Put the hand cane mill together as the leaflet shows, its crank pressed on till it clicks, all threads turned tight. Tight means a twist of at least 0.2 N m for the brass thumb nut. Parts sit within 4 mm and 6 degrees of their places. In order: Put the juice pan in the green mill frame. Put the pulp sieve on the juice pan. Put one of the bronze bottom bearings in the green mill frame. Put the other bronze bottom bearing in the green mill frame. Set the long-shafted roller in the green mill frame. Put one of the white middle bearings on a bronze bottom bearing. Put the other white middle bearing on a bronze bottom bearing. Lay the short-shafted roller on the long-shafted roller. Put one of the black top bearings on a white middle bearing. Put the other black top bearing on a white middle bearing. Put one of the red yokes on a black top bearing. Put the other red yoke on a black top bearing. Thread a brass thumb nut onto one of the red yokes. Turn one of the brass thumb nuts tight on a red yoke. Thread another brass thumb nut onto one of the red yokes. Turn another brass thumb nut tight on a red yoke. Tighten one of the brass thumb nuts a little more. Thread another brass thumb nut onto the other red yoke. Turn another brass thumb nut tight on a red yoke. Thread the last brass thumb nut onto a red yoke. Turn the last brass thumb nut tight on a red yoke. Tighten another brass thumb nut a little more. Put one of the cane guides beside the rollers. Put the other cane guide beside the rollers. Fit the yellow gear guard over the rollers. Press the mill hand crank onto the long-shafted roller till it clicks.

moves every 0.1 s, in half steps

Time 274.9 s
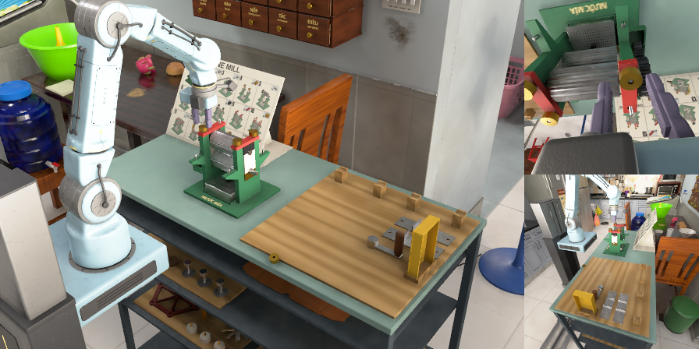C531 R458686616500600500416500554035e412594562

R526484441503428496500
R528498442501426496500
R530508440501422496500
R528514440501422494500
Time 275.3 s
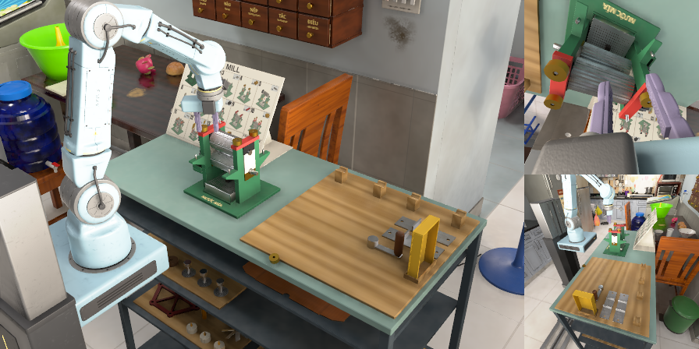C531 R463684605502600502400502509035e410593556

R528522440501422494500
R528526442499422494500
R527528444499420492500
R525530445499422492500
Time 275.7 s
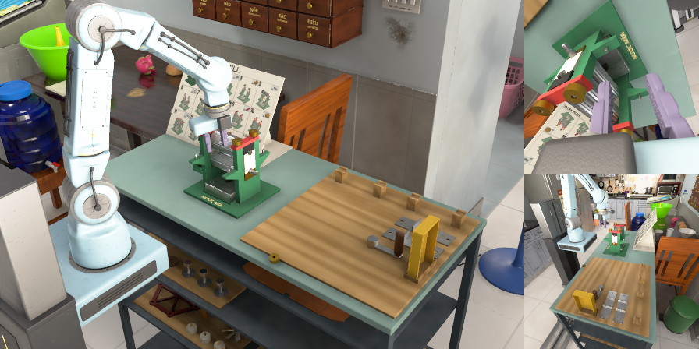C531 R470690591504600505417507445035e410592553

R523530447497424491500
R525534445497424491500
R525536445497424491500
R525538445496424489500e529506482
